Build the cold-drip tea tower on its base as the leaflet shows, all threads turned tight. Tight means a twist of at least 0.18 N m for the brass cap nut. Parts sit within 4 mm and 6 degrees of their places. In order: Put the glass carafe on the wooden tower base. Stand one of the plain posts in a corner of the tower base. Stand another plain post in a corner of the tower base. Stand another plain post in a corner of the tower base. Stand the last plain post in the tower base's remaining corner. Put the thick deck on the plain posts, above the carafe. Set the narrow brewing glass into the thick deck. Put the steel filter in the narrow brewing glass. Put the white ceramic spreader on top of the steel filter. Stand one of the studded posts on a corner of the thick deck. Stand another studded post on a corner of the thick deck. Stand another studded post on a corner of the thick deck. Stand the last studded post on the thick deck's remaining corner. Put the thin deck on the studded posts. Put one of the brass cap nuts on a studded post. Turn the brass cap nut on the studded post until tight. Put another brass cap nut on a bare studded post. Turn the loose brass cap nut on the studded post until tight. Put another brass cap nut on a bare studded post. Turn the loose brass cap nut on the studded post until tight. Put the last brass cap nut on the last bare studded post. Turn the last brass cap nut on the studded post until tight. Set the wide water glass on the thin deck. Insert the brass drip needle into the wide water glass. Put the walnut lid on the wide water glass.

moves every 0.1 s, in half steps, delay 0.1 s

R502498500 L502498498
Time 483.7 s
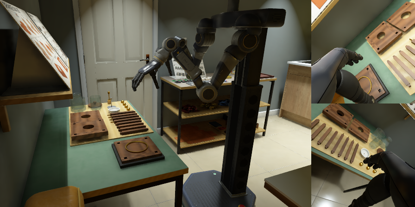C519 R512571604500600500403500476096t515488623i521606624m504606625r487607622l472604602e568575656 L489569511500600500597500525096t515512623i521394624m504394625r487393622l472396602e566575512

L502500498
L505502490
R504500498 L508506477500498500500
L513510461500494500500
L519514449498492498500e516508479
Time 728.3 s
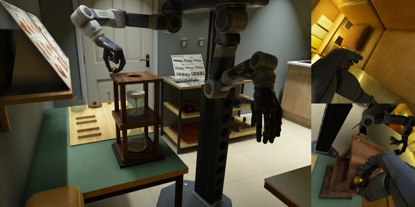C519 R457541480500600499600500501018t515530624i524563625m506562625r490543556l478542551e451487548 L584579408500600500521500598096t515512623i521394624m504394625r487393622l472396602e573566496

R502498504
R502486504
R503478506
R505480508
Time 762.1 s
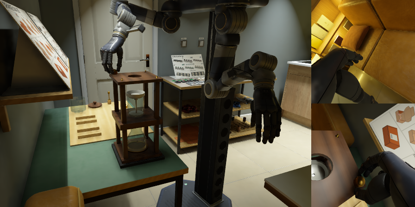C519 R457542480500600501454501411032t515523624i524571625m506571625r490540565l478540559e450471578 L584579408500600500521500598096t515512623i521394624m504394625r487393622l472396602e573566496

R500502502500432500500e490556521
R500502500500432500500e489578511
R502502502500428500500
R502502502500422500500
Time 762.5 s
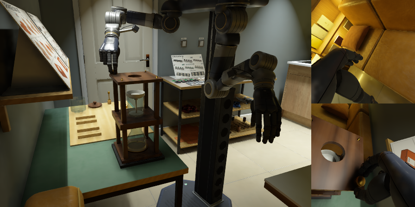C519 R457542480500600501504501400032t515523624i524571625m506571625r490540566l479539559e448484583 L584579408500600500521500598096t515512623i521394624m504394625r487393622l472396602e573566496

R502502500498438500500
R502502502498472500500
hold
hold
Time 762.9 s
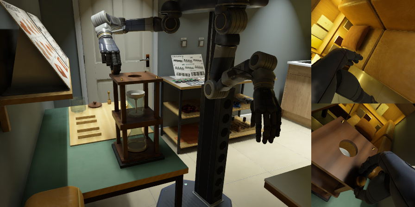C519 R456543480501600500545499410032t515523624i524571625m506571625r490540566l479539559e447495580 L584579408500600500521500598096t515512623i521394624m504394625r487393622l472396602e573567496

R502498502m500499500
R502498500502504502500t500504500i500496500m500495500
R500500500502506502500
Rt500504500i500496500m500495500
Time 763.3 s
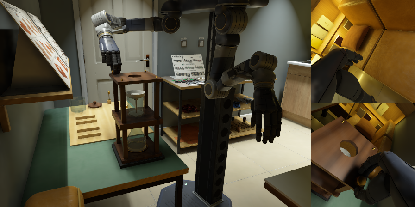C519 R457543481500600500543500410030t515524624i524570625m506569625r490540566l479539559e447495579 L584579408500600500521500598096t515512623i521394624m504394625r487393622l472396602e573567496

Rt500504500i500496500m500495500
Ri500496500m500495500
R502498502500502500500t500499500i500496500m500500499
R502498500500512500500i500495500m500501500
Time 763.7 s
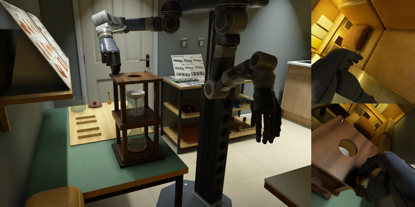C519 R456543480500600501542501409021t515528624i524565625m506564626r490540566l479539559e447494580 L584579408500600500521500598096t515512623i521394624m504394625r487393622l472396602e573567496

R502498500500526500500t501512497i499496499m500494498r500500499l500500499
R502498500500546500500t502524493i499492497m499488496r500500497l500500497
R502498500500564502500t502521494i499494497m499491496l501500497e504440518
R502496502500572502500t503521493i499492497m499490496r500500497
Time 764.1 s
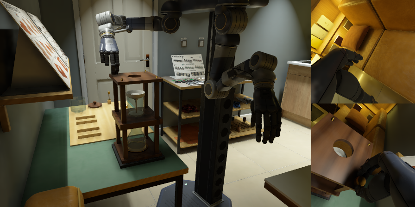C519 R456543480500600501523501403018t514529624i524562625m506562625r490540565l479539558e447491582 L584579408500600500521500598096t515512623i521394624m504394625r487393622l472396602e573567496

R502496500498574500500i498491497r500500497l501501498e507440493
R502496498498574500500t503521493i498490497m500489496l500500498e498492482
R500496500500580500500t504524491i498488496m500487494r500500497l500500498e493520467
R500496500500584500500t504527489i498487495m500486493r500500497l500500498
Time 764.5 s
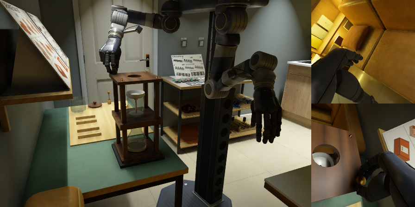C519 R457543480500600501469501405017t514530624i524563625m506562625r490540561l479540555e448481581 L584579408500600500521500598096t515512623i521394624m504394625r487393622l472396602e573566496

R502496500498578502500t505529488i497486495m500485493l500501498
R502498502500572502500r500501498l500501498e504486432
R504498502500568500500
R502498502500562500500
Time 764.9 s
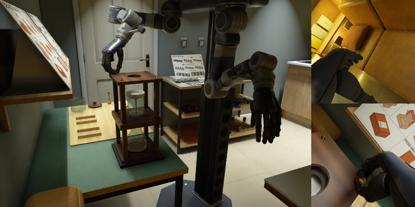C519 R456543480500600500421500438017t514530624i524562625m507562625r490540558l479540553e447481569 L584579408500600500521500598096t515512623i521394624m504394625r487393622l472396602e573566496

R502500502502552500500r499501499l500501499e509496443
R502500502502542500500
R502498502502532500500e509494463
R502498502500524500500i498487495r500501499e508488475
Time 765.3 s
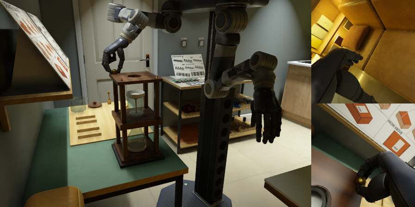C519 R456543480500600500404500473017t514531624i523562625m507562625r490541557l478541551e449480558 L584579408500600500521500598096t515512623i521394624m504394625r487393622l472396602e573566496

hold
hold
hold
R500498502500512500500t508528488r500501499
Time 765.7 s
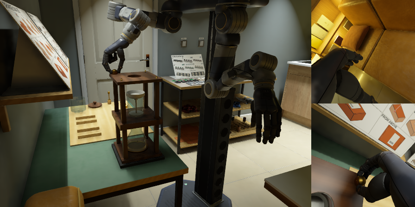C519 R457543480499600500401500484016t513531624i524562625m507563625r490542556l478541551e450478554 L584579408500600500521500598096t515512623i521394624m504394625r487393622l472396602e573566496

R500498502500520500500
R502498502500514500500
hold
hold
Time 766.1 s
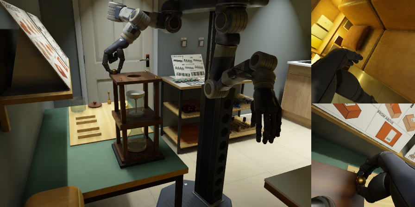C519 R457543480500600501400500493017t513530624i524562625m507563625r490543556l478541551e451479552 L584579408500600500521500598096t515512623i521394624m504394625r487393622l472396602e573566496

R500498502500510500500t509529488m498484492
R500498502500518500500
R502498502500512500500
hold
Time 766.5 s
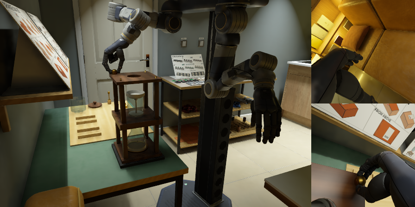C519 R456543480500600501400500499016t514530624i524562625m506562625r490543556l478541551e451480550 L584579408500600500521500598096t515512623i521394624m504394625r487393622l472396602e573566496

R502498502500502500500
hold
R502498502500502500500
R500498502500512500500e505496488
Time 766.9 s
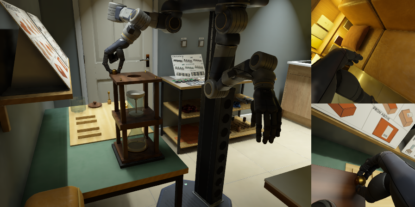C519 R457543480500600501400500501016t514530624i524562625m506562625r490543556l478541551e451480550 L584579408500600500521500598096t515512623i521394624m504394625r487393622l472396602e573566496

R500498502500522500500
R502498502500516502500
hold
hold
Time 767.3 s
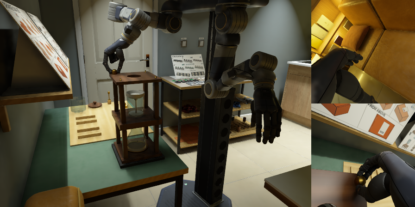C519 R457543480500600501401499511016t514530624i524562625m506562625r490543556l478541551e452480547 L584579408500600500521500598096t515512623i521394624m504394625r487393622l472396602e573566496

hold
Rt505515496i498493498m500492497
Rt499500500i500499500m500499500
Rt500499500i500502500m500501500
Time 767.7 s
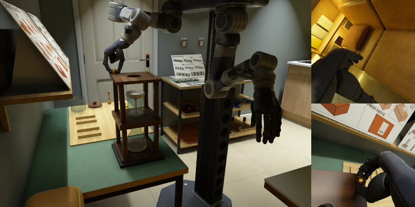C519 R457543480499600501401499511017t514530624i524562625m506562625r490543556l478541551e452480547 L584579408500600500521500598096t515512623i521394624m504394625r487393622l472396602e573566496

Rt501498500i500503500m500503500
Rt501498500i500504500m500504500
Rt501494500i500507500m500507500r500499502l500499502
Rt502495500i500505500r500497503l501497503
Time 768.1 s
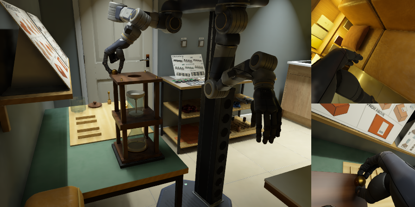C519 R456543480499600501401499511023t513527624i524565625m506566625r490543556l478541551e452480547 L584579408500600500521500598096t515512623i521394624m504394625r487393622l472396602e573566496

Ri500504500r500498506l500498505
Rr500499504
Rl500500502
Rr500500502l501500502
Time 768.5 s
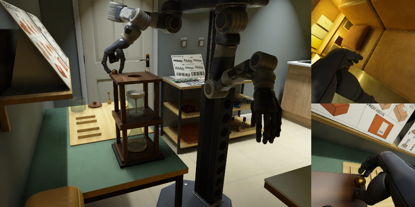C519 R456543480499600501401499512034t515522624i524571625m506571625r490540561l478539556e452480547 L584579408500600500521500598096t515512623i521394624m504394625r487393622l472396602e573566496

Rr500500502
Rm501500500r500500502l501500502
Rr500500502l500500502
Rr500500502
R502488504t500497500i500503500m500503500r500500502
R499470506500502498500
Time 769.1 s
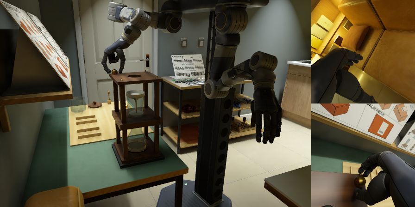C519 R457542480499600501401499511034t515522624i524571625m507571625r490540565l478539559e452480547 L584579408500600500521500598096t515512623i521394624m504394625r487393622l472396602e573566496

R498462526498506498500e500464522
R497470560498514500500e498450542
R496486588500522500500e493468556
R495506600500526500500e486492565
